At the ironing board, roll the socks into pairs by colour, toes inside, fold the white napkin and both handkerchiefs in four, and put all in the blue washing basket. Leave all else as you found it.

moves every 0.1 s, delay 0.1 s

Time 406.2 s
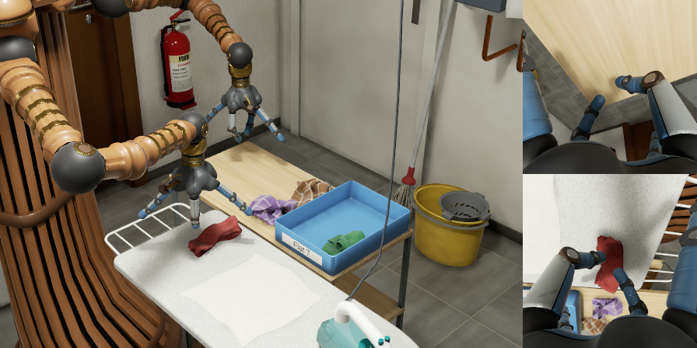C531 R445778662497600500502500600026t500477679i645500659m500523679r355500658e393686575 L476780790500600500450500414034t500527679i646500657m500473679r354500658e428688880

R492501493500518500500
R492502493500519500500
R492502492500518500500
R492502493500516500500
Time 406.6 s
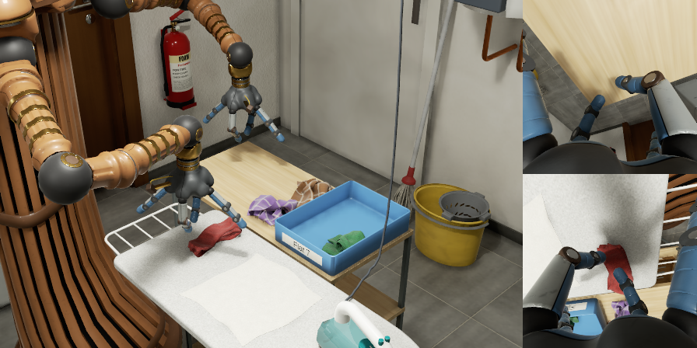C531 R442779659497600501531500595026t500477679i645500659m500523679r355500658e386690573 L477780790500600500450500414034t500527679i646500657m500473679r354500658e428688880

R493501495500514500500
R495501496500510500500
R497501497500505500500
R498500499500502500500
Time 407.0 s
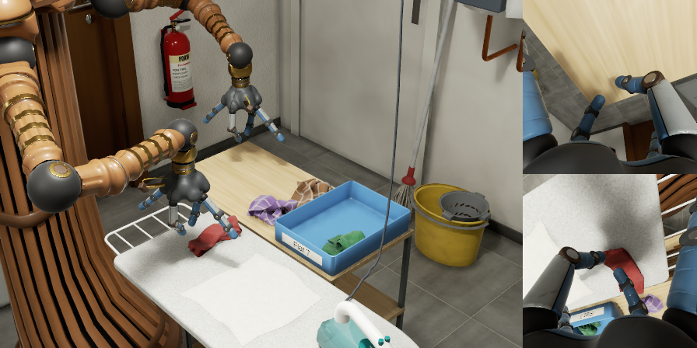C531 R440779657497600502548500588026t500477679i645500659m500523679r355500658e382693572 L476780790500600500450500414034t500527679i646500657m500473679r354500658e428688880

hold
hold
R500500501
R502501503500501500500t500503499i500500499m500495498r501500501e507499503
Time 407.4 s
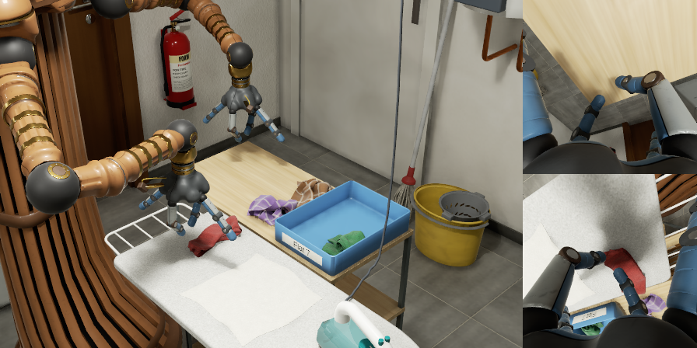C531 R440779657497600502549500587026t500477679i645500659m500523679r355500658e383693572 L477780790500600500450500414034t500527679i646500657m500473679r354500658e428688880

R506502507500502500500t500501500i501500499m500499500r499500500
R508504510500503500500t500503499i501500499m500496498r501500501
R509506512500503500500t500499501i503500497m500502501r500500499
R510508512500503500500i504500496m500501501
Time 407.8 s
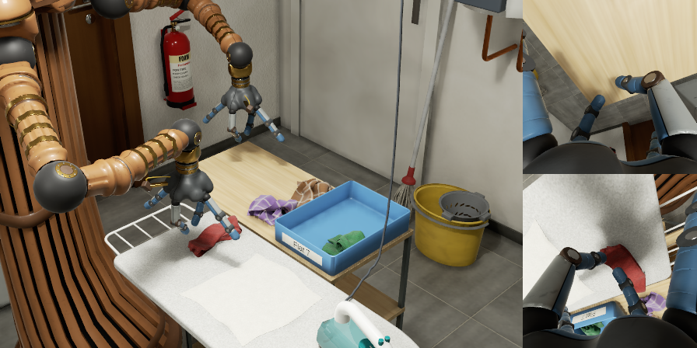C531 R443781661497600502552500585021t500479678i643500660m500520678r355500659e388695575 L477780790500600500450500414034t500527679i646500657m500473679r354500658e428688880

R509509512500504499500t500499501r496500496
R508510511500504499500r497500497
R507511510500503499500r497500497
R506513510501503499500
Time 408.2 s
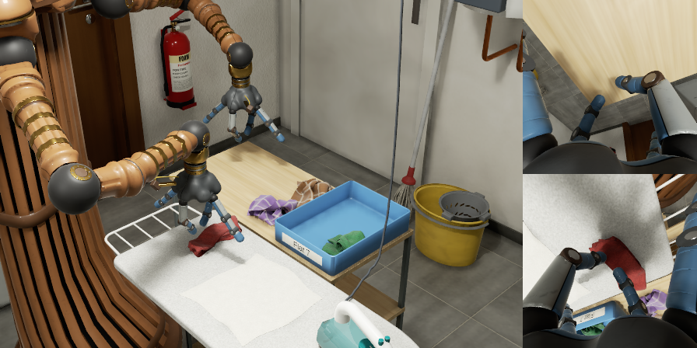C531 R448785666497600502557500582024t500478679i643500661m500522679r359500662e393700580 L477780790500600500450500414034t500527679i646500657m500473679r354500658e428688880

R505515509501504499500r497500497
R504516506501503499500r494500495
R501517503501502499500
R499517500e499506503
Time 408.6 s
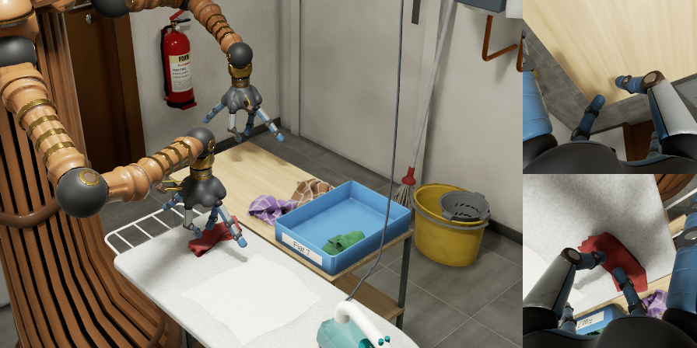C531 R451793670498600503561499580024t500478679i643500661m500522679r359500662e393706583 L477780790500600500450500414034t500527679i646500657m500473679r354500658e428688880

R498516500r497500497
R499514500
R499510499r499500499
R499505499r497500497
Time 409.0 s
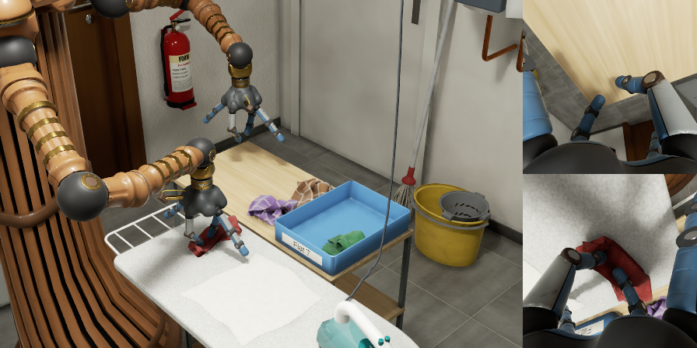C531 R451799670498600503561499579024t500478679i643500661m500522679r357500660e393708584 L476780790500600500450500414034t500527679i646500657m500473679r354500658e428687880

R499503499r496500496
hold
hold
Rt500499500r496500496
R499503500t500505500i503500497m500495500r497500497
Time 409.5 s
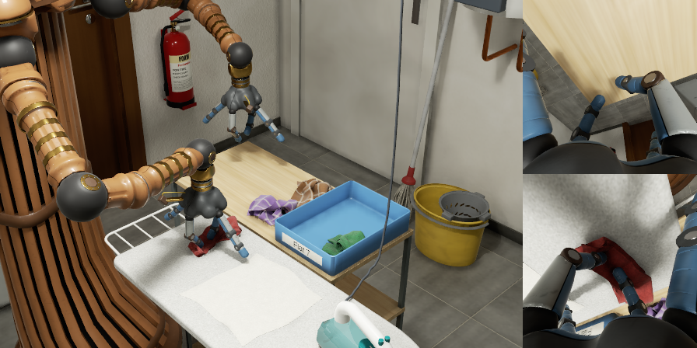C531 R451800670498600503561499579023t500479679i643500661m500521679r357500660e393708584 L476780790500600500450500414034t500527679i646500657m500473679r354500658e428688879

R500503501
R500503501t500499500
R500504502m500495500
R501503502m500495500
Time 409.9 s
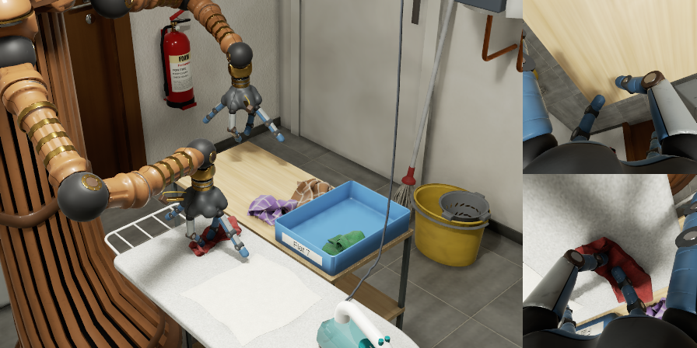C531 R451800670498600503561499579017t500481678i642500661m500517679r358500661e394708585 L476780790500600500450500414034t500527679i646500657m500473679r354500658e428688880

R500503502m500496500
R500503502m500495500
R500503502m500495500
R500503502
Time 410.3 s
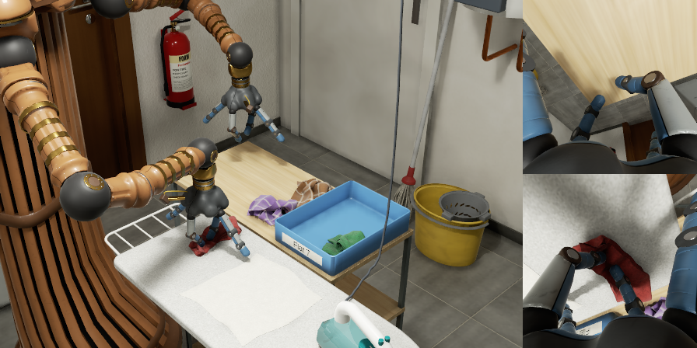C531 R452800671498600503561499579015t500477679i642500662m500512679r358500661e395708586 L476780790500600500450500414034t500527679i646500657m500473679r354500658e428688880

R500503501m500495500
Rm500494502
R499503500m500494502
Rt500506498m500493495r497500497
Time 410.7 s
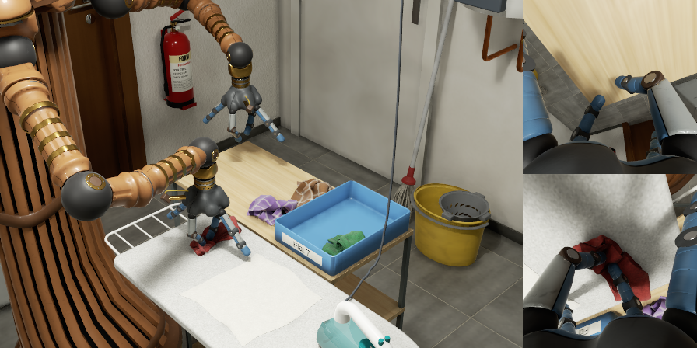C531 R453799672498600503561499579008t500478679i642500662m500505680r358500661e395708586 L477780790500600500450500414034t500527679i646500657m500473679r354500658e428687880

Rt500515493i501500499m500482485r500500499
Rt500522487i497500502m500472474r504500503
Rt500522487i494500505m500471475r506500505
Ri493500505r506500504
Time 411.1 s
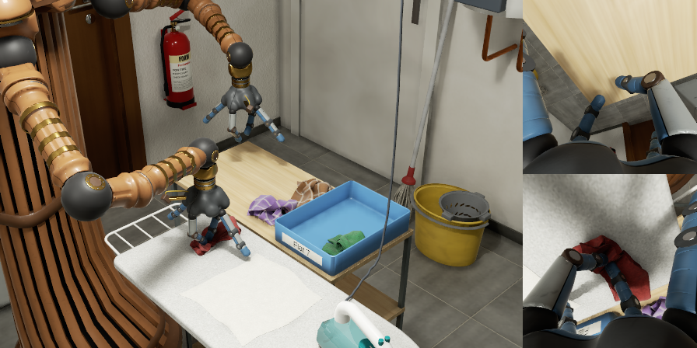C531 R452800672498600503561499579000t500483677i637500665m500502677r364500666e395709586 L477780790500600500450500414034t500527679i646500657m500473679r354500658e428687880

Rt500520488i495500503r504500503
Ri496500503r504500502
Ri494500504r506500503
R499499500i493500504r504500502
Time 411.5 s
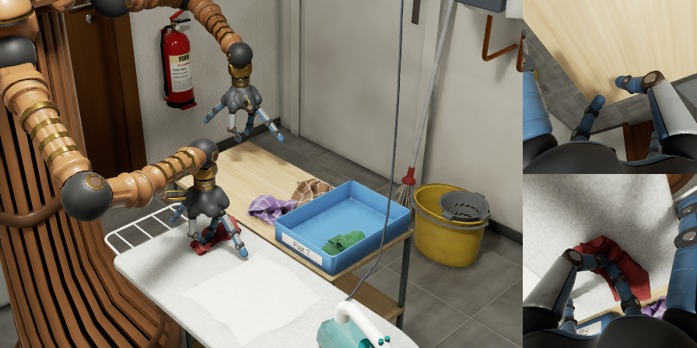C531 R452800672498600503561499579000t500483677i631500669m500502677r370500670e395708586 L477780790500600500450500414034t500527679i646500657m500473679r354500658e428687880

R499496500i498500501r507500504
R499491500i498500501r508500504
R499487499499500501500i496500502
R499485499i496500502r505500503
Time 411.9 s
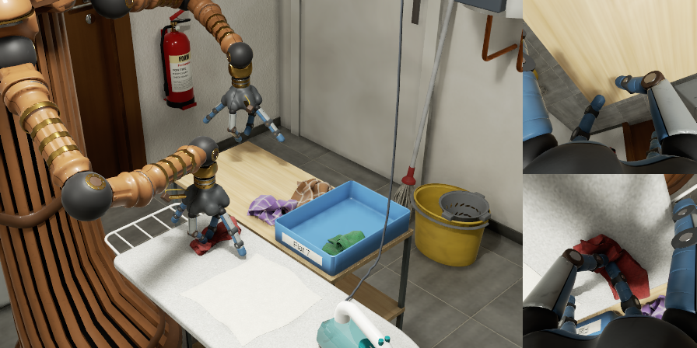C531 R452797672498600503561499579000t500483677i626500672m500502677r378500674e396707586 L477780790500600500450500414034t500527679i646500657m500473679r354500658e428687880

R499484500i496500502r505500502
R499483501500501500500i497500502
R499483501i497500501r502500501
R500484501r501500500
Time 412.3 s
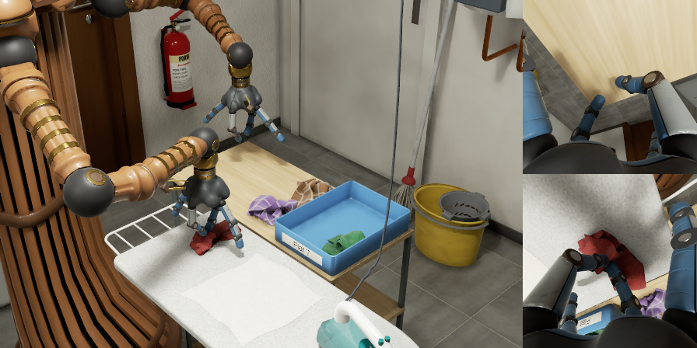C531 R453790672497600502562500579000t500483677i621500675m500502677r384500677e397704585 L477780790500600500450500414034t500527679i646500657m500473679r354500658e428687880

R501484502500501500500e507491500
R501484503i497500501
R501485502500501500500i496500501
R500487502
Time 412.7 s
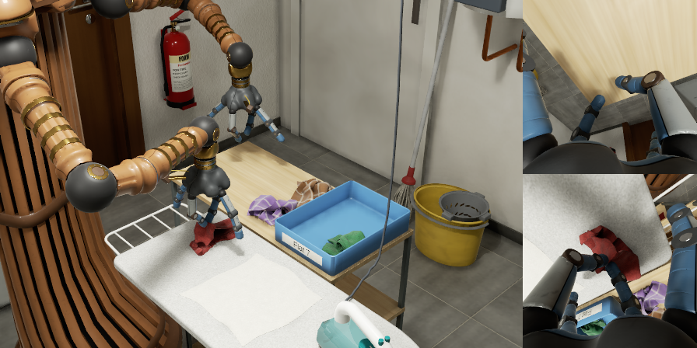C531 R453783674498600502563500578000t500483677i618500676m500502677r385500677e399701585 L477780790500600500450500414034t500527679i646500657m500473679r354500658e428687880

R500489502
R500493501
R500496501500501500500
R499498500
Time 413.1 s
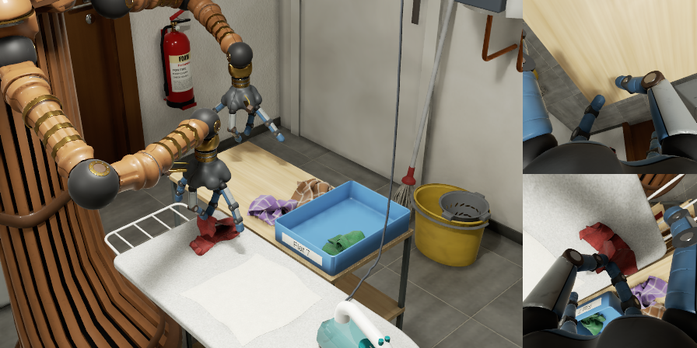C531 R454780674497600502563500577000t500483677i615500677m500502677r385500677e400700585 L477780790500600500450500414034t500527679i646500657m500473679r354500658e428687880

hold
hold
hold
hold
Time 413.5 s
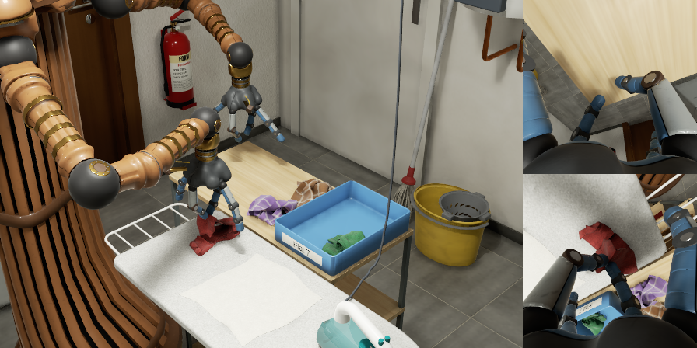C531 R454779674497600502564500577000t500483677i615500677m500502677r385500677e400700585 L477780790500600500450500414034t500527679i646500657m500473679r354500658e428687880

hold
hold
hold
hold
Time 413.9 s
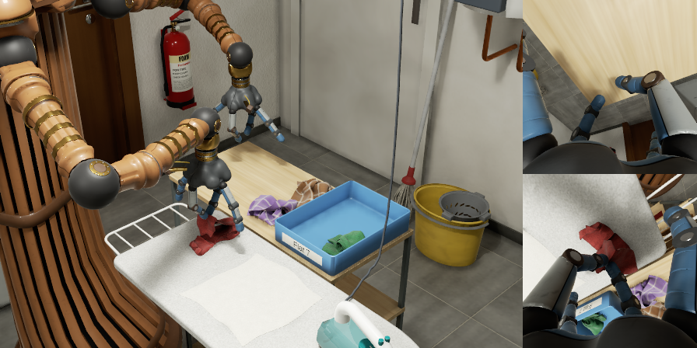C531 R454779674497600502564500577000t500483677i615500677m500502677r385500677e400700585 L477780790500600500450500414034t500527679i646500657m500473679r354500658e428687880

hold
hold
hold
hold
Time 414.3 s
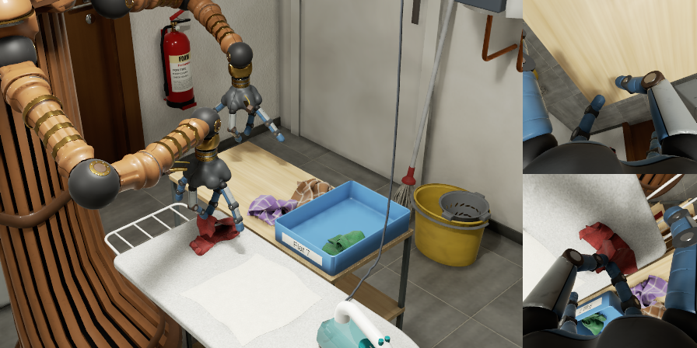C531 R454779674497600502564500577000t500483677i615500677m500502677r385500677e400700585 L477780790500600500450500414034t500527679i646500657m500473679r354500658e428687880

hold
R499500499499500501500
R498501499497499502500
R498502498495499504500
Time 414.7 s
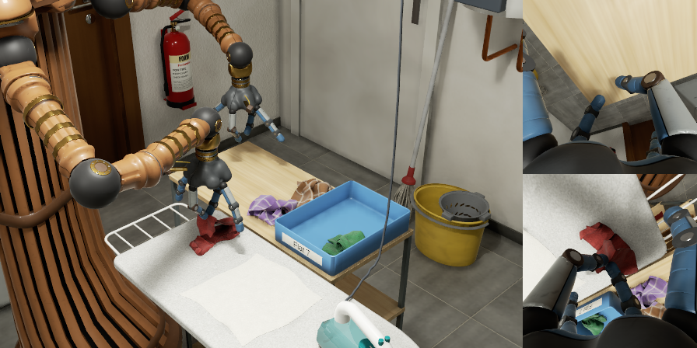C531 R454780674496600500563503577000t500483677i615500677m500502677r385500677e402699586 L476780790500600500450500414034t500527679i646500657m500473679r354500658e428687880

R498503498492499506500
R497504497490499507500
R496506497489499508500
R497507497489499509500
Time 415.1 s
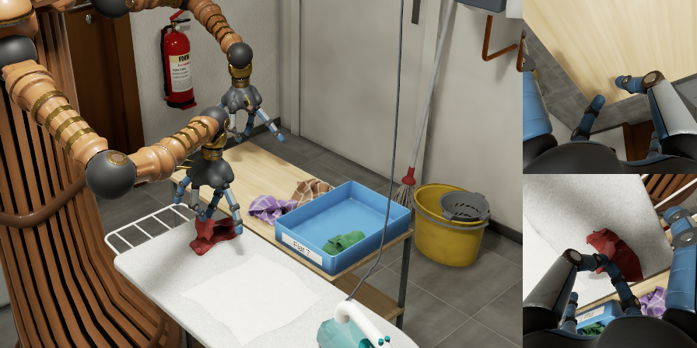C531 R453782673485598486561520577000t500483677i615500677m500502677r385500677e411697593 L477780790500600500450500414034t500527679i646500657m500473679r354500658e428687880

R497507497489499509500
R497508497489499508500e525494526
R496509497489498508500e527487526
R496510497489498508500e528484528
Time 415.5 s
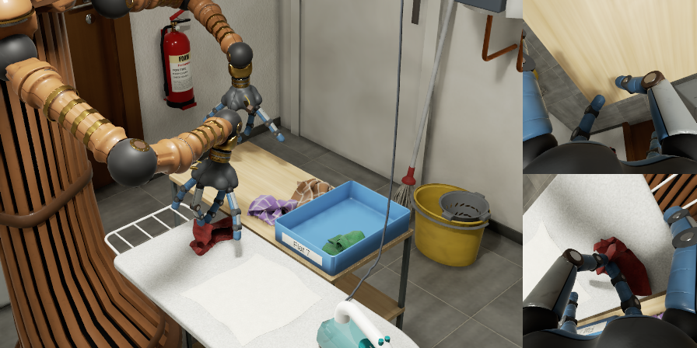C531 R451786671472591470555541573000t500483677i615500677m500502677r385500677e422694603 L477780790500600500450500414034t500527679i646500657m500473679r354500658e428687880

R497511497490499507500e526484528
R499511498494499504500e516493520
R500511500t500520487e505503510
R500511501502500499500e500505503
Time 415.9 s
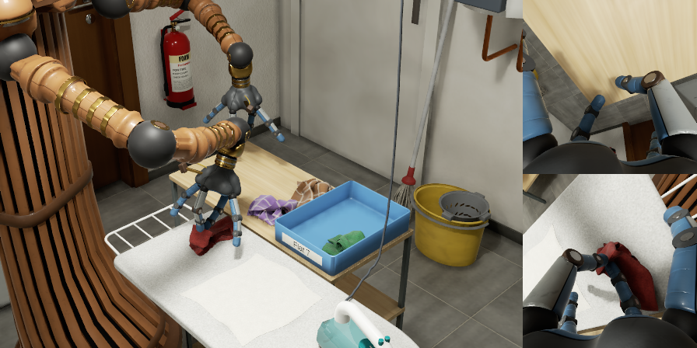C531 R451791670467586461551551569000t500483677i615500677m500502677r385500677e429691612 L477780790500600500450500414034t500527679i646500657m500473679r354500658e428687880

R501510502504500498500e497506499
R501509502505500496500
R500507501507500494500
R499506500509500492500
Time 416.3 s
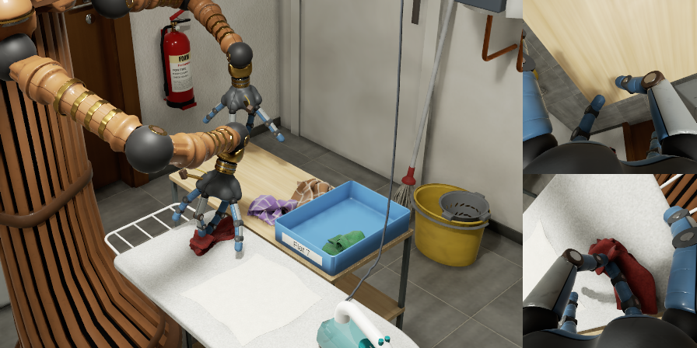C531 R452795671471590467553543573000t500483677i615500677m500502677r385500677e426693608 L477780790500600500450500414034t500527679i646500657m500473679r354500658e428687880

R499505499511501492500
R498503499511501492500
R498501499509500493500
R498500499507500495500
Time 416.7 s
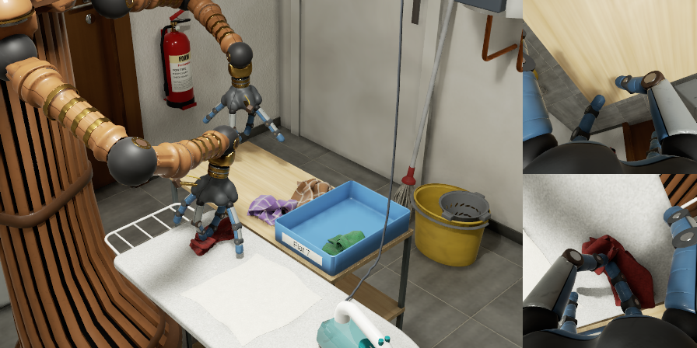C531 R452797672482597481558526577000t500483677i615500677m500502677r385500677e417695598 L476780790500600500450500414034t500527679i646500657m500473679r354500658e428687880

R499500500504500497500
hold
R499500500501500500500
hold
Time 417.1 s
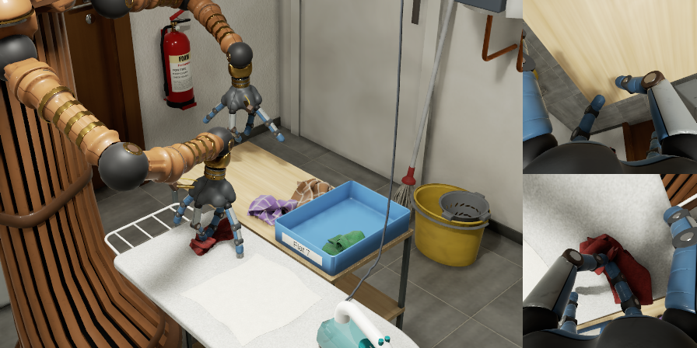C531 R453797672484598485559521578000t500483677i615500677m500502677r385500677e415696596 L477780790500600500450500414034t500527679i646500657m500473679r354500658e428687880

R498499499
hold
hold
hold
hold
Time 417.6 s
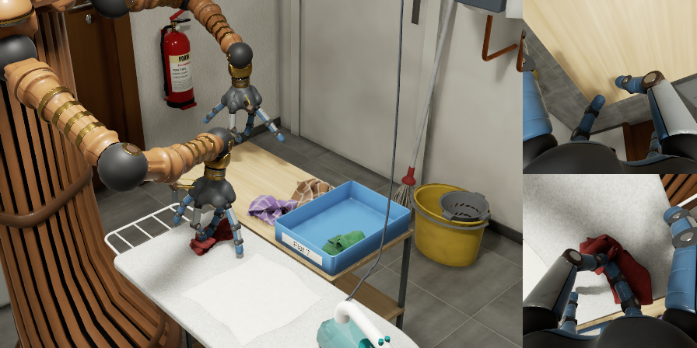C531 R452797672484598485559521578000t500483677i615500677m500502677r385500677e415696596 L477780790500600500450500414034t500527679i646500657m500473679r354500658e428687880

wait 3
R499499499501500498500t500519488i502500500m500472477r499500500
R499499499502500498500t500510493i510500496m500488488r489500495
R498500499503500498500t500497499i519500490m500513500r479500489e495498494
R498500499503501498500t500489502i525500484m500525503r478500487
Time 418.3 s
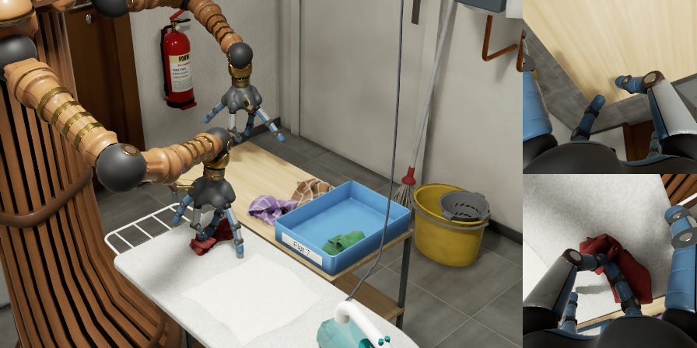C531 R452797672486598487559518579000t500484676i621500675m500503676r379500675e413695594 L477780790500600500450500414034t500527679i646500657m500473679r354500658e428687880

R498499498503501498500t500486504i522500484m500528504r484500489
R498499499503500498500m500520503r492500494
R498499498503500497500t500497501i506500495m500508501r495500496
R498499498503500497500r495500496
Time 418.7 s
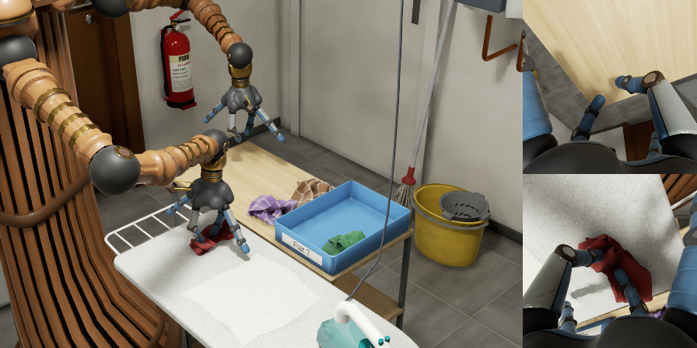C531 R452797672489599492560513579038t500471679i645500658m500529678r360500663e410696591 L477780790500600500450500414034t500527679i646500657m500473679r354500658e428687880

R497499498503500498500r495500495
R497499499503500498500
R498499498503500498500r496500496
R498498498503500498500
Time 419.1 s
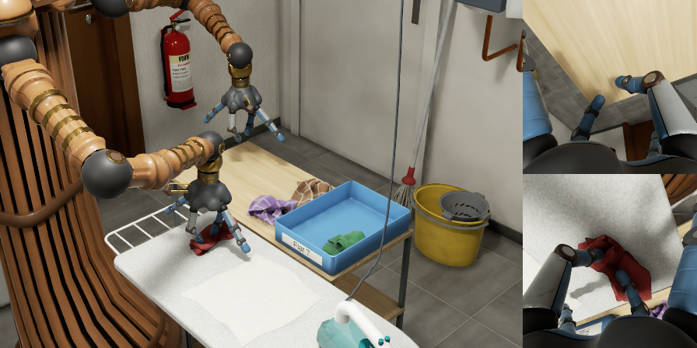C531 R452797671493600496560508579039t500471679i646500657m500529679r359500662e406696588 L477780790500600500450500414034t500527679i646500657m500473679r354500658e428687880

R497498498503500498500r495500496
R496497497503500498500r495500496
R495495495503500498500
R495493495502500498500r499500499
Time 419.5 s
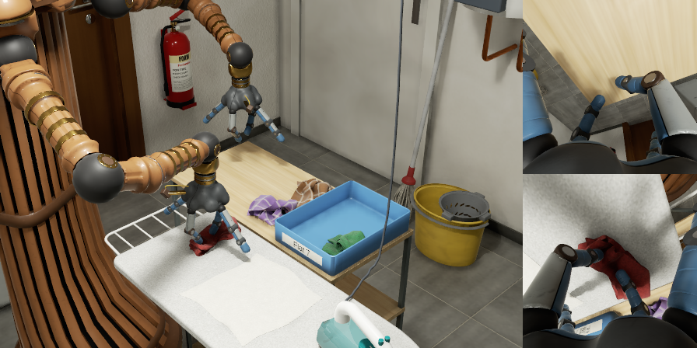C531 R451796670496600500560502580039t500471679i646500657m500529679r355500658e401696584 L477780790500600500450500414034t500527679i646500657m500473679r354500658e428687880

R496495496r499500499
hold
hold
hold
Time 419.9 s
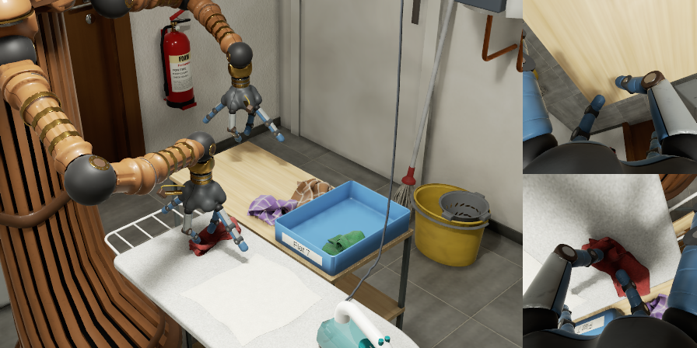C531 R450794669497600502560500580039t500471679i646500657m500529679r355500659e400696583 L476780790500600500450500414034t500527679i646500657m500473679r354500658e428687880

R499501499
R499503499
R499506500
R499509500
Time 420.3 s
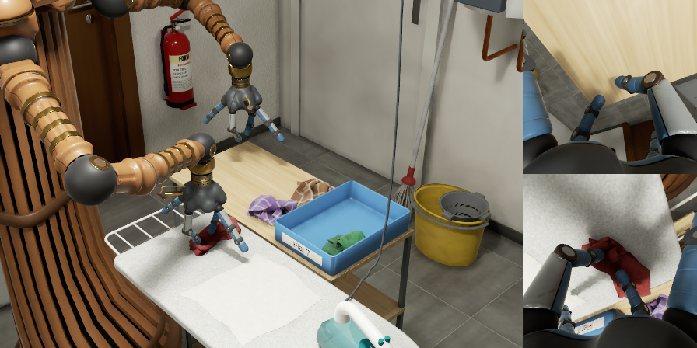C531 R450796669497600501560501580039t500471679i646500657m500529679r355500659e400697583 L477780790500600500450500414034t500527679i646500657m500473679r354500658e428687880

R498510499
R498509499
R499506500
R499504500
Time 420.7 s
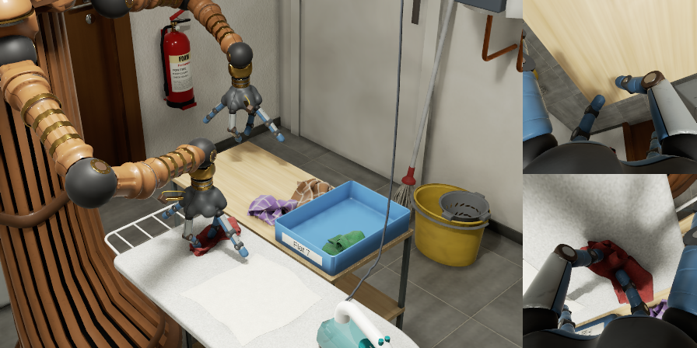C531 R450800669497600501560501580038t500472679i646500657m500529679r355500659e399699584 L477780790500600500450500414034t500527679i646500657m500473679r354500658e428687880

hold
Rt500499500
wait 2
R499503500t500504501m500496501
R500504501
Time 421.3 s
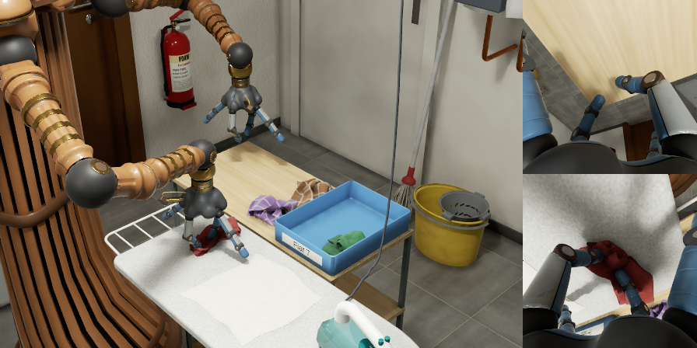C531 R450800669497600501560501580036t500472678i646500657m500528678r355500659e399699584 L477780790500600500450500414034t500527679i646500657m500473679r354500658e428687880

R500503501m500496500
R500504502t500505498m500494498r499500499
R501504502t500514493i496500503m500481490r502500501
R501504502t500522487i493500506m500471482r505500505
